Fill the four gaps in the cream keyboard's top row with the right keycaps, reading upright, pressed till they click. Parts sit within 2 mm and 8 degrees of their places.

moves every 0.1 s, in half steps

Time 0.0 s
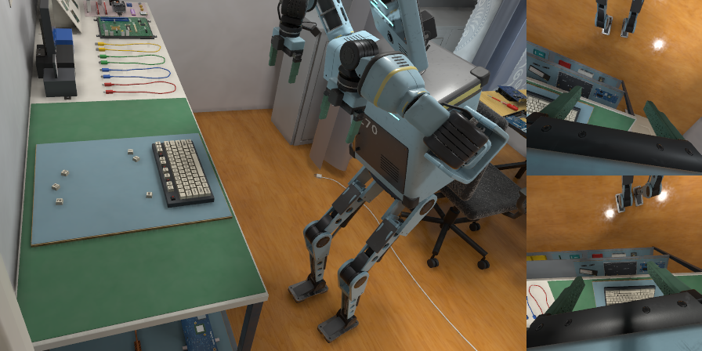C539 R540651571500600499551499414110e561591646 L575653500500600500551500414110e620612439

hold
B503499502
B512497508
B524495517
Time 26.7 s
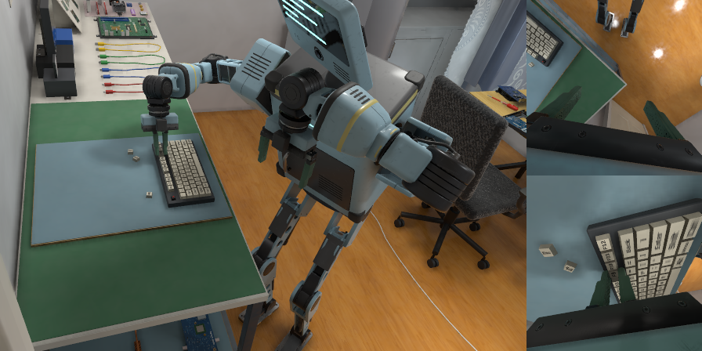C539 R451722538511594466594501534015e487680621 L536653446500600500577500436110e599612404

hold
hold
R500498500500500500510
hold
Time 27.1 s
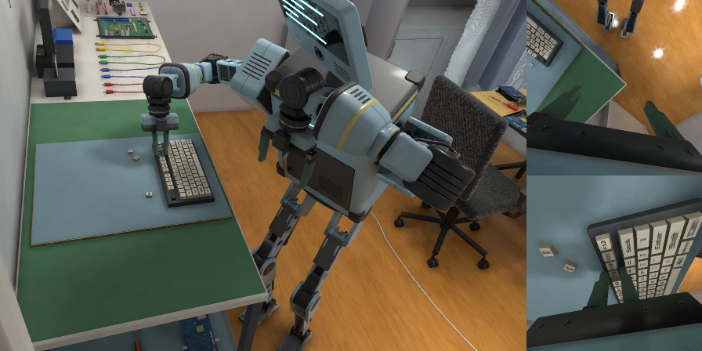C539 R451721538511594466594502534024e487680621 L536653446500600500577500436110e599612404

R500496500
R502490501
R500482502502502500500
R492478502508520500493
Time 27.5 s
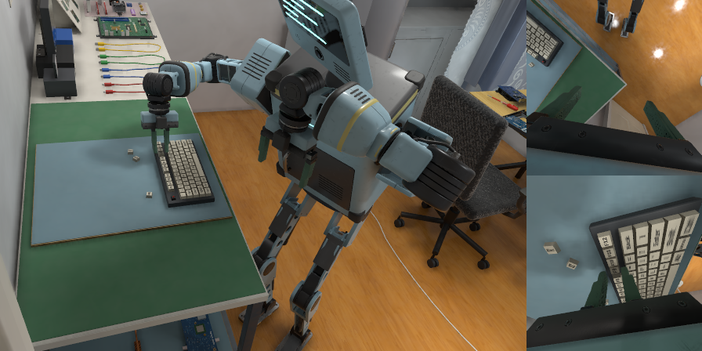C539 R451719539510594467595501532024e486680621 L536653446500600500577500436110e599612404

R483478504517542502500
R471484507524558504509
R461490510527566501500
R457496511528570497500
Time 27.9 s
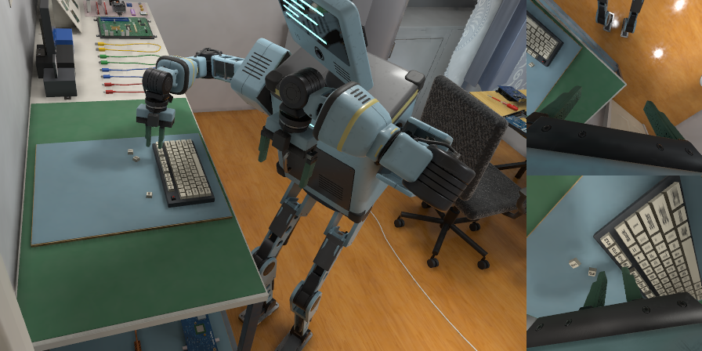C539 R444716540498598483599500488027e480675619 L536653446500600500577500436110e599612404

R456498513530570495500
R458502513529570491500
R460504512526570487500
R462506512523568484500
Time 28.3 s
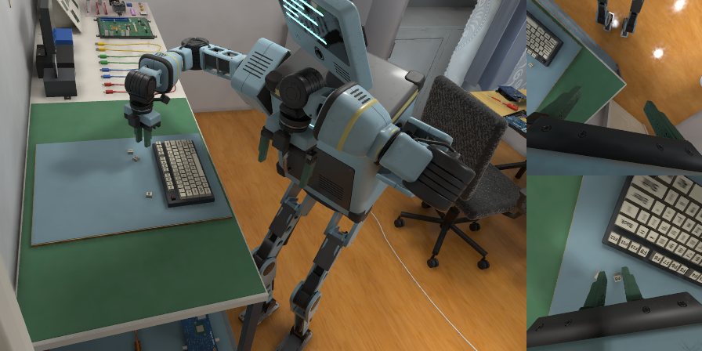C539 R435716543503600504580500440027e468663611 L536653446500600500577500436110e599612404

R463508509520568483500
R465512509518568481500
R468518506515568478500
R474526504513564476500
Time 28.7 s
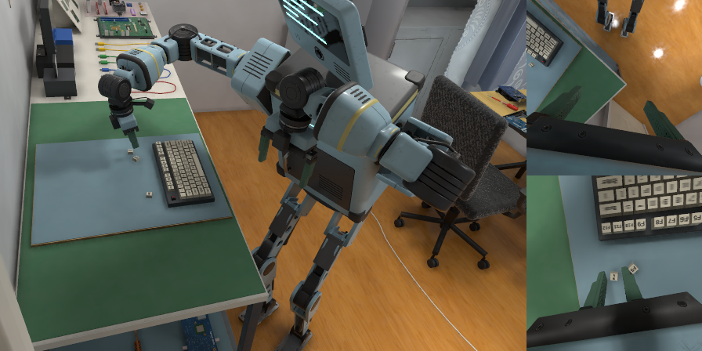C539 R428719544523597510540500408027e459651602 L536653446500600500577500436110e599612404

R480530501509556479500
R488526501505538486500e487486472
R496520501500516494500e496500491
R500512500e501504498
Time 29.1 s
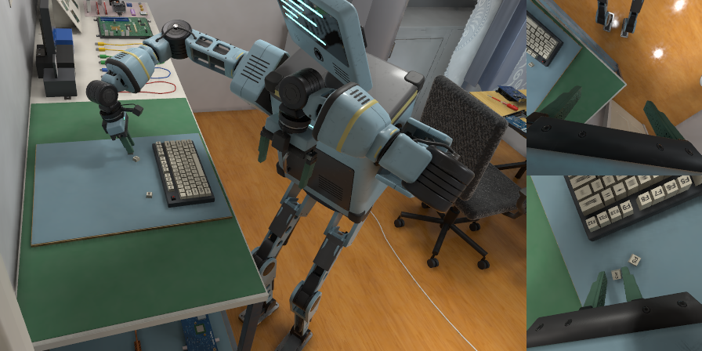C539 R426725545534594506518500402027e455646595 L536653446500600500577500436110e599612404

hold
hold
hold
R500506498
R501510498
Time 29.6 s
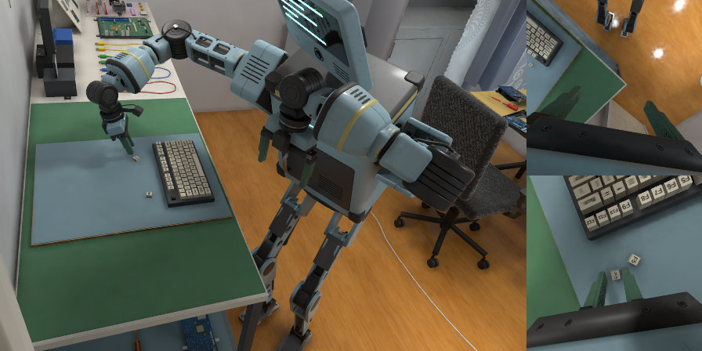C539 R425725544534594506518500402027e454646595 L536653446500600500577500436110e599612404

R501510498500502502500
R500506498500502502473
R500502500500500500500
hold
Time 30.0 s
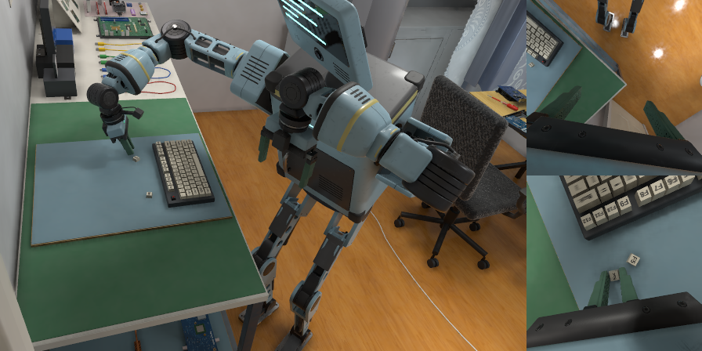C539 R426727544533594506518500402016e454646594 L536653446500600500577500436110e599612404

hold
hold
R500492500
R501480498500496500500
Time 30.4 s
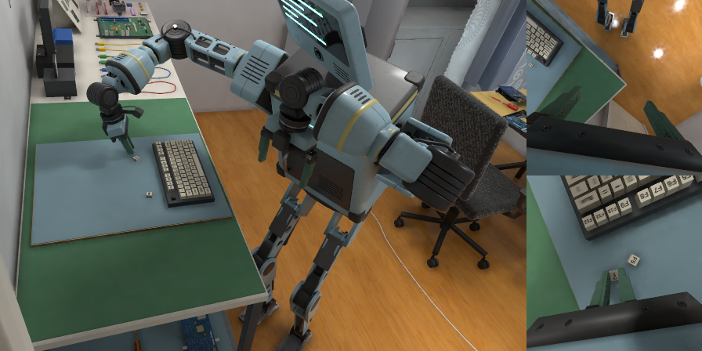C539 R426725544533594506518500402015e454646595 L536653446500600500577500436110e599612404

R513464484500474500500
R527454469500450500500
R543456450500436500500
R553468439502432500500e480466451
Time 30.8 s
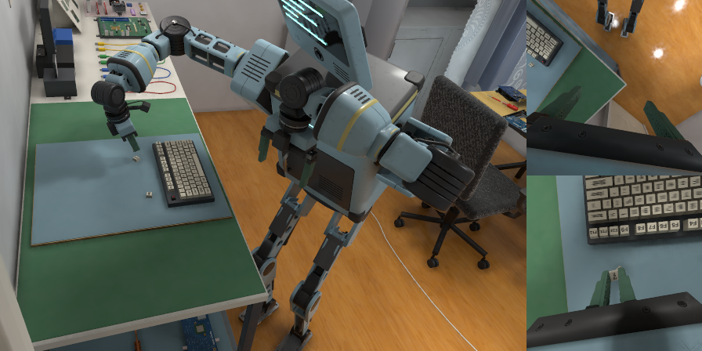C539 R433717536528594518553501415015e453642591 L536653446500600500577500436110e599612404

R557478432501434498500
R559486430500436498500
R558490428500438498500
R560492425500438498500
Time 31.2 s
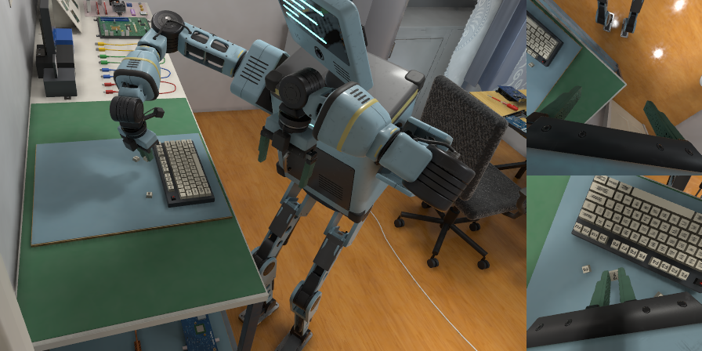C539 R445714520517594530587501450015e449633576 L536653446500600500577500436110e599612404

R560496425500438498500
R561498423498438500500
R559502423498440500500e499484403
R557506424500440498500
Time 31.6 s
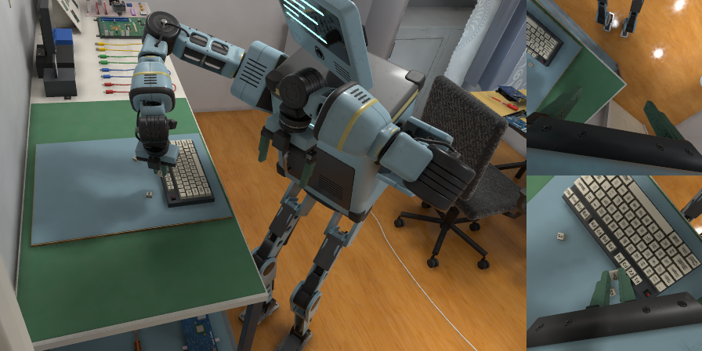C539 R459714504501594535600501495015e447627555 L536653446500600500577500436110e599611404

R556510428500440498500
R550514434500444500500e510504415
R535512452500458500500e503520446
R520510472500474498500e501518469
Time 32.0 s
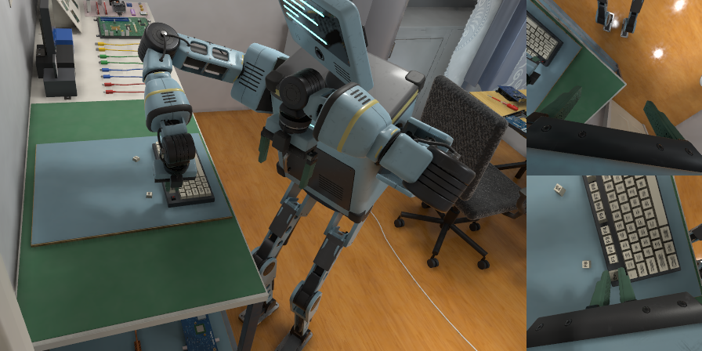C539 R468716491489594533595500531015e449628537 L536653446500600500577500436110e599612404

R507506488498488499500e501506487
Re500502498
R500500500
hold
hold
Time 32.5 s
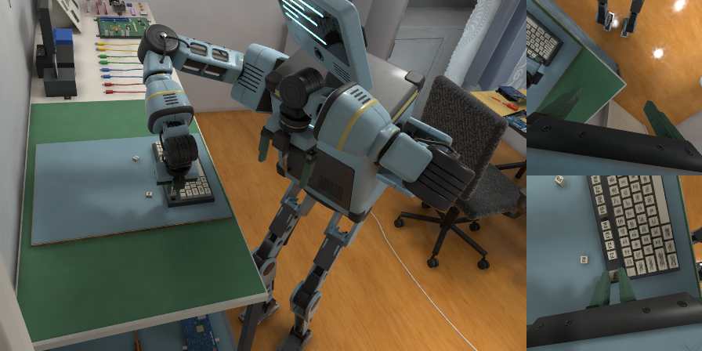C539 R468717491488594532594500534015e449629536 L536653446500600500577500436110e599612404

R502504500500502500500
R503508497
R503512497500502500500
R502514500
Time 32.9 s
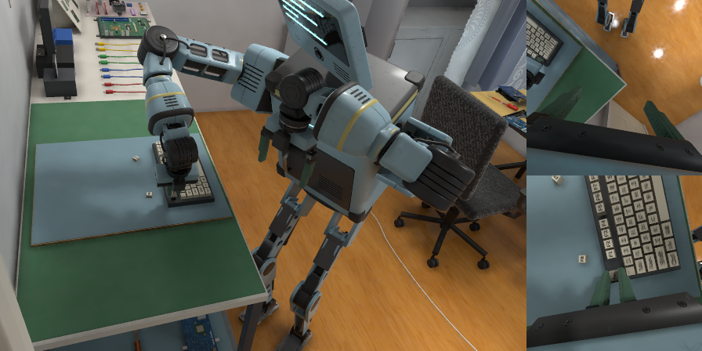C539 R469718490489594532594500533015e449630535 L536653446500600500577500436110e599612404

R500516500
R498518500
R499518502
R499516502
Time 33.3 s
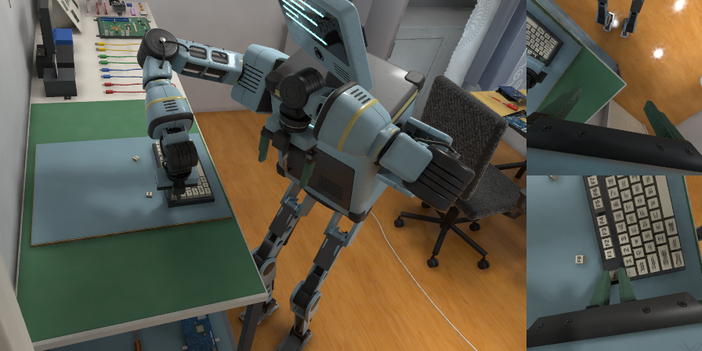C539 R469721490489594532595500533015e449631534 L536653446500600500577500436110e599612404

R499520502
R499522502500500498500
hold
R499520502
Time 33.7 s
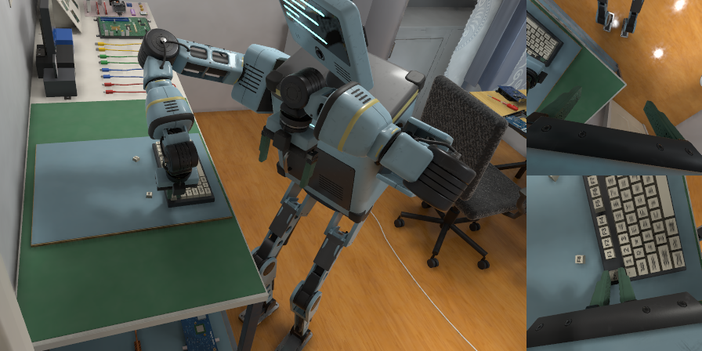C539 R469722490489594533595500533015e449631534 L536653446500600500577500436110e599612404

R499510502
R500498500
R500496498
hold
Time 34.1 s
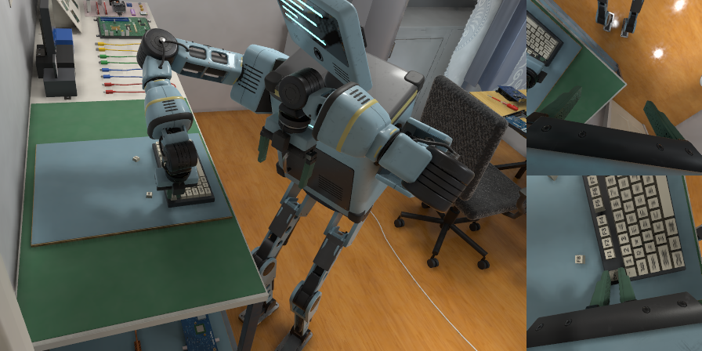C539 R469721490490594532595499533015e449631534 L536653446500600500577500436110e599612404

hold
hold
R500496498500500500510
hold
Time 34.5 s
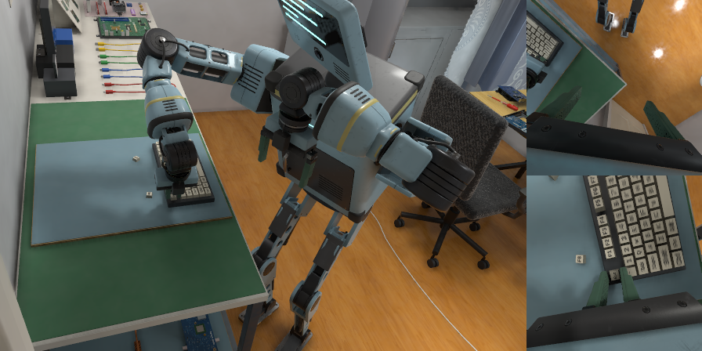C539 R469721490489594532595500533025e449631534 L536653446500600500577500436110e599612404

hold
R502492501
R500482502e500498506
R500464502500500500493e499488515
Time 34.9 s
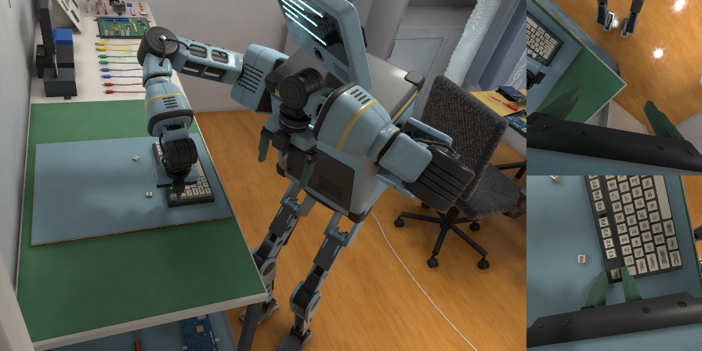C539 R469718490489594532595500533025e449630535 L536653446500600500577500436110e599612404

R500446500500500500515e502478518
R500428498
R500424502
R500424500
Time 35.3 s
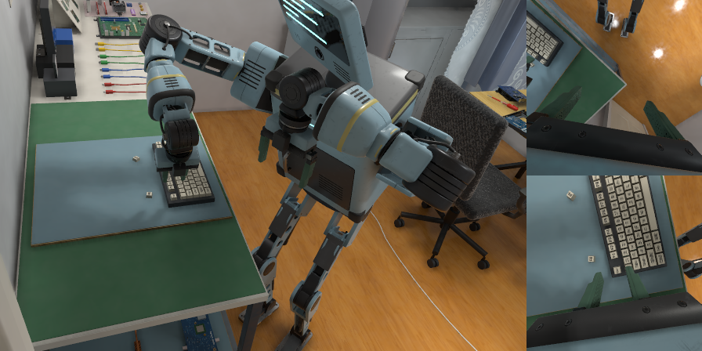C539 R469703490489594532594500533040e450624540 L536653446500600500577500436110e599612404

R500436500
R500456500
R500474500
R500488500
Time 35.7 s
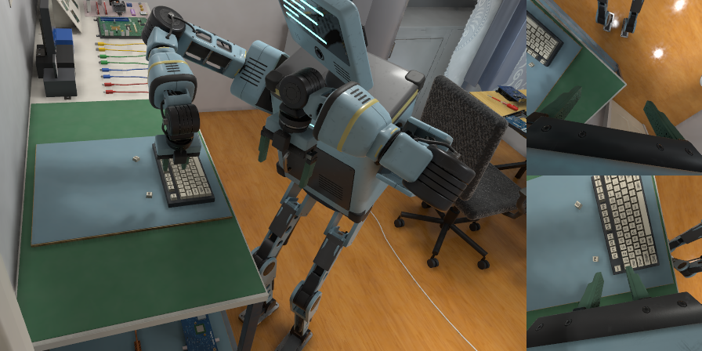C539 R469694490489594532594500533040e451618542 L536653446500600500577500436110e599612404

hold
hold
hold
hold
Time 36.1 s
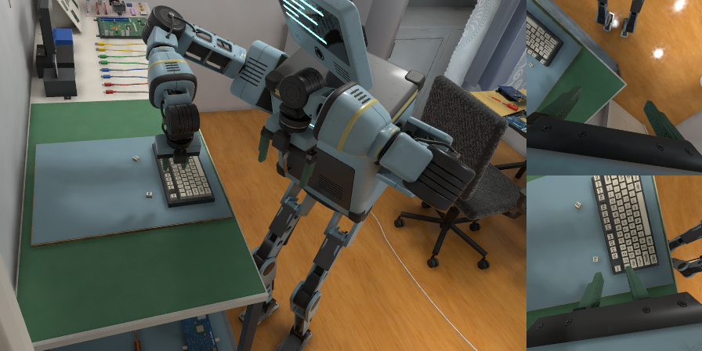C539 R469694490489594532594500533040e452618542 L536653446500600500577500436110e599612404

hold
hold
hold
hold
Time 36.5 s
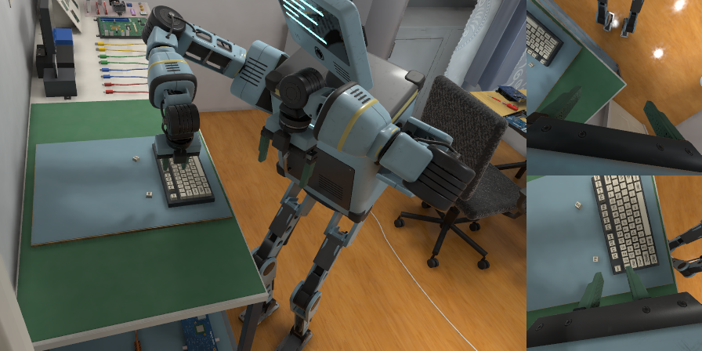C539 R469694490489594532594500533040e452618542 L536653446500600500577500436110e599612404

done
